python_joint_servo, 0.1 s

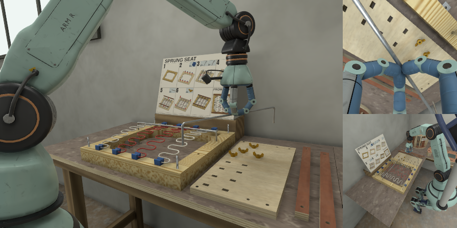R joints 31 18 89 6 62 -41, 430 -261 154, 0 -1 -100, 99 13 0, 0, tips 0 -7 132, 10 6 132, -5 2 132. Torso joints 152. Base. Camera -200 -458 283, 81 56 -18, 56 -83 -4
arm.servo_j([0.549, 0.321, 1.560, 0.105, 1.090, -0.716])
arm.gripper.move(0.000)
arm.move_thumb(0.000, -0.007, 0.132)
arm.move_index(0.010, 0.006, 0.132)
arm.move_middle(-0.005, 0.002, 0.132)
torso.move(0.152)
base.move(0.000, 0.000, 0.000)

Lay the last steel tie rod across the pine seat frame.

arm.servo_j([0.488, 0.257, 1.652, 0.097, 1.062, -0.493])
arm.gripper.move(0.011)
arm.move_thumb(0.000, 0.008, 0.119)
arm.move_index(-0.012, -0.007, 0.111)
arm.move_middle(0.016, -0.009, 0.110)
